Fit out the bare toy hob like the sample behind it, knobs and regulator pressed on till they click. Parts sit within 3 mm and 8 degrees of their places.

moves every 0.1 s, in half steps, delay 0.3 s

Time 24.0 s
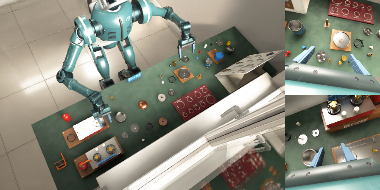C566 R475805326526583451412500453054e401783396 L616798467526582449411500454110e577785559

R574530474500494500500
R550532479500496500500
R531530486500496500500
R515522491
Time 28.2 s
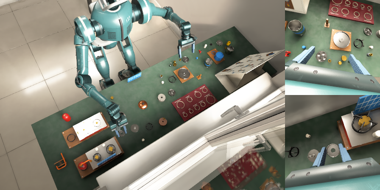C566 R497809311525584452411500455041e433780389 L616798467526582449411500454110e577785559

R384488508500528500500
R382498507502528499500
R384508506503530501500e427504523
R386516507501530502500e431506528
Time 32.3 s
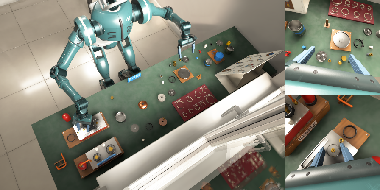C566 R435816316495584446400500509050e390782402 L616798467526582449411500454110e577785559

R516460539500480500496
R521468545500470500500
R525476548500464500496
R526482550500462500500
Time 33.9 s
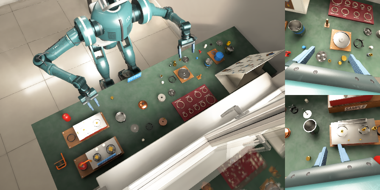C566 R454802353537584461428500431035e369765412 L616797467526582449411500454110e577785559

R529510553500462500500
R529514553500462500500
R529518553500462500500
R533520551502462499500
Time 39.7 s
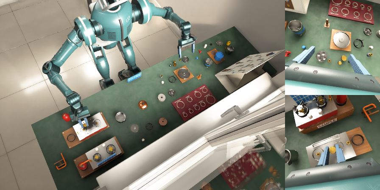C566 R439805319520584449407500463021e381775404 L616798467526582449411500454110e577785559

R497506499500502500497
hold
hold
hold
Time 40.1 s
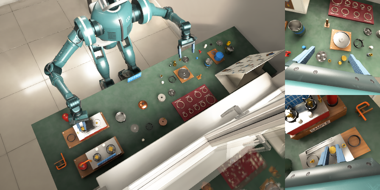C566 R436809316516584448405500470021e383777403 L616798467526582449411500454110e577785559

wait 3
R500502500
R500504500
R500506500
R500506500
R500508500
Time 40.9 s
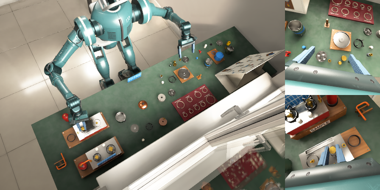C566 R436809316516583447404500471021e383777404 L616798467526582449411500454110e577785559

R501512502
R501514502
R500516500
R500512500
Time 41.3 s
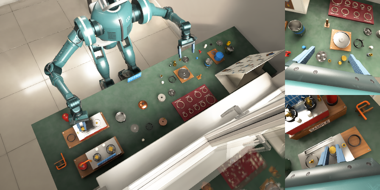C566 R436810316516584447404500471021e383777404 L616798467526582449411500454110e577785559

R500510500
hold
hold
R500500500
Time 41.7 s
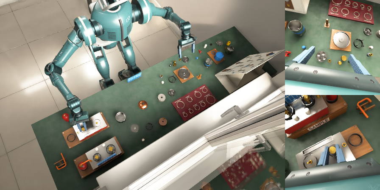C566 R436813316516584447404500471021e383778404 L616798467526582449411500454110e577785559

R500500500500500500497
R500500500500500500509
hold
hold
hold
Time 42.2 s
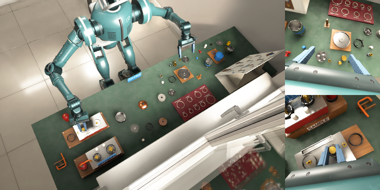C566 R436814316516584447404500471021e383778404 L616798467526582449411500454110e577785559

R500498500
R500486504
R501472511
R519464526500496500500
R542466542500492500500
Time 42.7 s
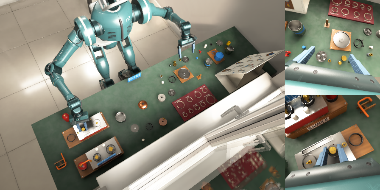C566 R436814316516584447404500471030e383778404 L616798467526582449411500454110e577785559

R565472558500484500500
R581476568500478500500
R589482573499474498500
R591486572499472498500
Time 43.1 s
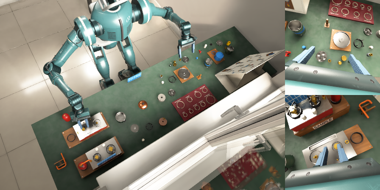C566 R442806322518583448406500467030e382776404 L616798467526582449411500454110e577785559

R591488572500472500500
R591488572500472500500
R592490574500472500500
R592492574499472498500
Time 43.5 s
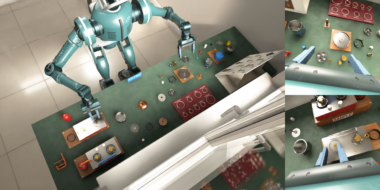C566 R458803335527583451412500452030e384778404 L616798467526582449411500454110e577785559

R591492572499474498500
R591494572500474500500e562530486
R591496572500472500500
R592498574500472500500
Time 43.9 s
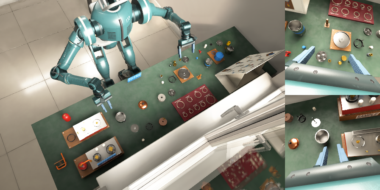C566 R477801351536583457423500436030e392783400 L616798467526582449411500454110e577785559

R591498572499472498500
R591500572501472497500
R591502572502472499500
R591502572500474500500
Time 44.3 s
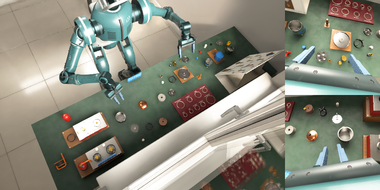C566 R496800366544583464437499422030e406788397 L616797467526582449411500454110e577785559

R591502572499474498500
R592506574499472498500
R591508572499472498500
R590510570500474500500e580508515
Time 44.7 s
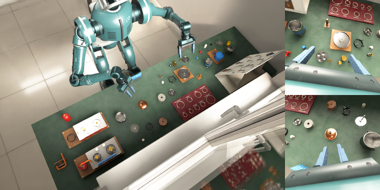C566 R515800381550582474454500411030e422791396 L616798467526582449411500454110e577785559

R590514570502474499500
R590518570501472497500
R591522568499472498500
R588526565499474498500
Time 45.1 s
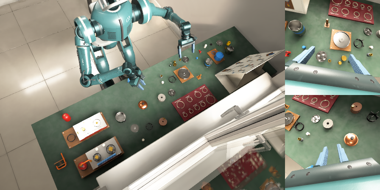C566 R535802396555582484472500404030e439792398 L616798467526582449411500454110e577785559

R580530557499476498500
R566532546501480497500
R548528531502484499500
R528522518502490499500
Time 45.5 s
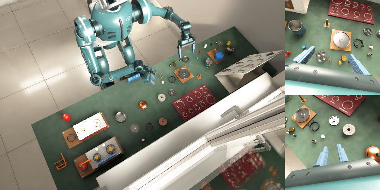C566 R554806410557582495491500400030e455792402 L616798467526582449411500454110e577785559

R513512509
hold
hold
hold
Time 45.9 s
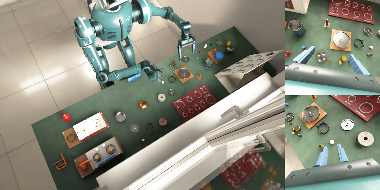C566 R565813418558581502504500400030e463791406 L616798467526582449411500454110e577785559

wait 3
R509512500
R516524501
R523534502
R527538501
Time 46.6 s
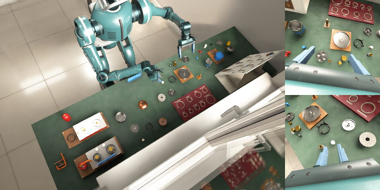C566 R565813418558581502504500400030e462792407 L616798467526582449411500454110e577785559

R526536499
R522530499
R515522499
R514518502
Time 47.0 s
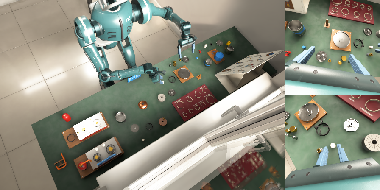C566 R570820418558581503504501400030e465792409 L616798467526582449411500454110e577785559

R509512500
hold
hold
hold
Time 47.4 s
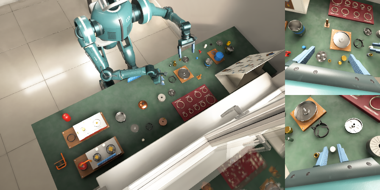C566 R574825418558581502504500400030e468793412 L616798467526582449411500454110e577785559

R498500501500500500470
hold
R500500500
hold
hold
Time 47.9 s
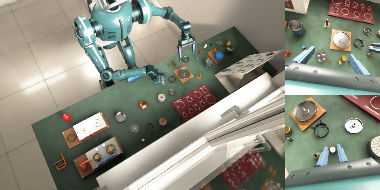C566 R573825418558581502504500400023e468793412 L616798467526582449411500454110e577785559

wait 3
R500486500e503500501
R496468497e503496496
R484448490500502500500
R468436480500508500500
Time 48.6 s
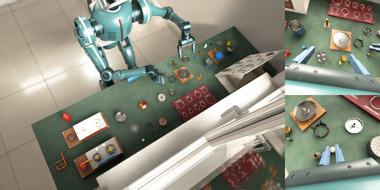C566 R573825418558581502504500400017e468793412 L616798467526582449411500454110e577785559

R448434465500514500500
R431440453500520500500
R418450443498524501500
R413460441500526500500
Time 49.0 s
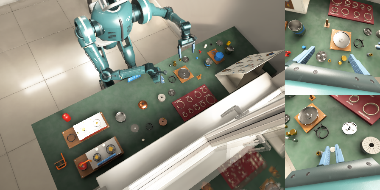C566 R570815416559581501501500400017e466791409 L616798467526582449411500454110e577785559

R409470439501526502500e433506476
R409476437501524502500e431506479
R407482438501524502500e427504481
R407486438500524500500e423502483
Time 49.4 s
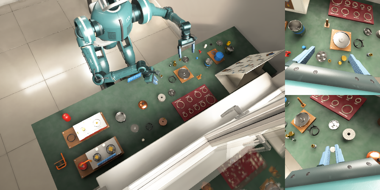C566 R552803404558581490483500401017e451791400 L616797467526582449411500454110e577785559

R406488436500526500500e421500486
R406490436501526502500e420498489
R404494437501524502500e418496494
R405496439500524500500
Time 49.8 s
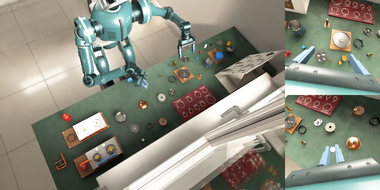C566 R535800393556581482468500405017e439792397 L616798467526582449411500454110e577785559

R405498439500524500500
R407500438501524502500
R406504436501524502500
R404504437498526501500
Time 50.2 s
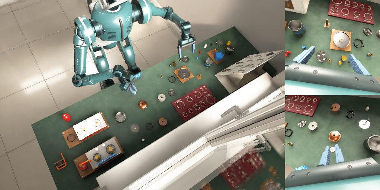C566 R515798379552581472452500412017e422791396 L616798467526582449411500454110e577785559

R404506437498526501500
R405508439500524500500
R405510439500524500500
R404512437500524500500
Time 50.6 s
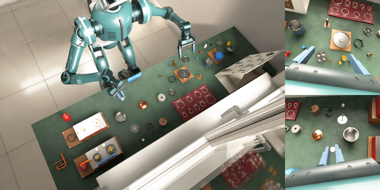C566 R493798365545581462435500424017e400786399 L616798467526582449411500454110e577785559

R405516439500526500500e438476529
R405518439500526500500
R406522440500526500500
R408526441500524500500
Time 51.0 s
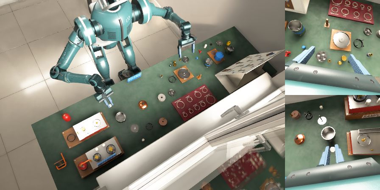C566 R475800354538581456424500435017e388782403 L616798467526582449411500454110e577785559

R419530450500522500500
R434532458499518503500
R456530472499512503500
R477526484500508500500
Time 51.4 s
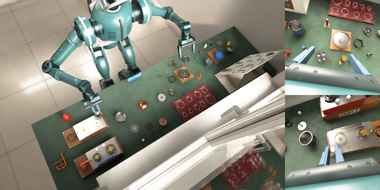C566 R455805341530581450414501449017e377776409 L616797467526582449411500454110e577785559

R490516493
hold
hold
hold
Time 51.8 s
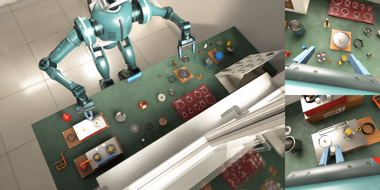C566 R445811335524581447409500458017e374775411 L616798467526582449411500454110e577785559

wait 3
R500502500
R498504501
R498506501
R498506501
R500510500
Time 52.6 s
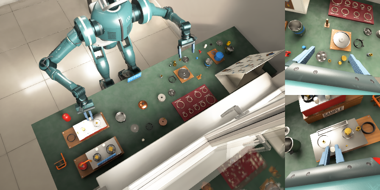C566 R445812334524581447409500458017e374775411 L616798467526582449411500454110e577785559

R500512500
R500512500
R500512500
hold
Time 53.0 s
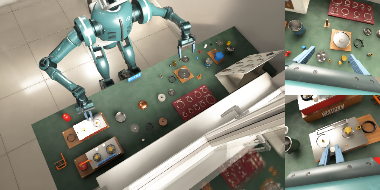C566 R445814335524581447409500458017e374776412 L616798467526582449411500454110e577785559

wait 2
R500510500
R500516500
R500524500
R500530500
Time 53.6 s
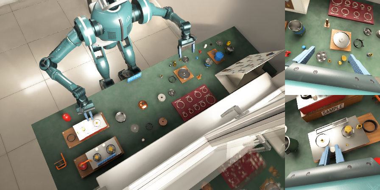C566 R444815335525581447409500458017e374776412 L616798467526582449411500454110e577785559

R500536500
R500540500
R501542502
hold
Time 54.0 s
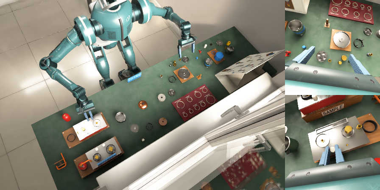C566 R445815335525580445409500458017e374776413 L616797468526582449411500454110e577785559

hold
R500528500
R500518500
R500506500
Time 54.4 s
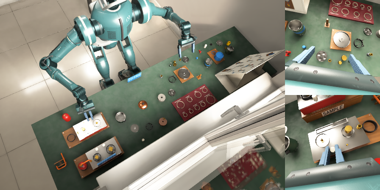C566 R445815335525579444409500458017e374777413 L616798468526582449411500454110e577785559

R500498500
R500496500
hold
hold
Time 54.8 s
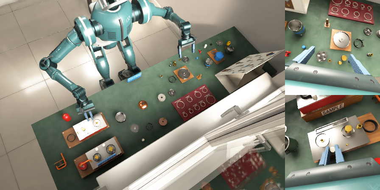C566 R445815335524581447409500458017e374776412 L616798467526582449411500454110e577785559

R500496500500500500510
R500496500500500500509
R501498502
hold
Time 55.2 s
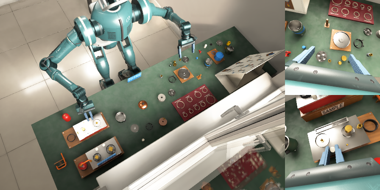C566 R445815335524581447409500458017e374776412 L616797467526582449411500454110e577785559

R499494503
R498482505
R487468510
R471460518500504500500
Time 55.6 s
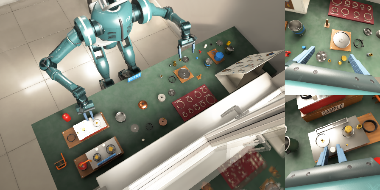C566 R445815335524581447409500458026e374776412 L616797467526582449411500454110e577785559

R452458525500512500531e460450523
R437462525500524500500e462476538
R424472527500532500500e472510549
R415480527500534500500
